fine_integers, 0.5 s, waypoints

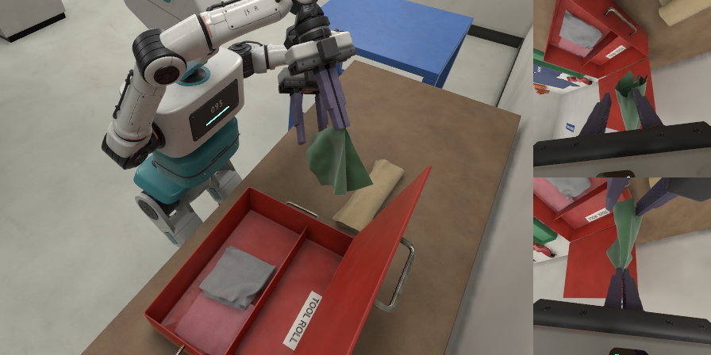R 521 -37 419, 63 -35 -70, 50 86 2, 3. L 452 -7 314, 55 -64 -54, 65 73 -21, 46. Base. Camera 711 -583 904, -36 54 -76, 82 57 1
52098,-3653,41917,6228,22688,-2433,342,45154,-675,31434,6597,21055,-6369,4642,0,0,0

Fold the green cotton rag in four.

52097,-3650,41926,6209,22688,-2436,265,45116,-308,31713,6759,20970,-6681,4642,2,-5,-4
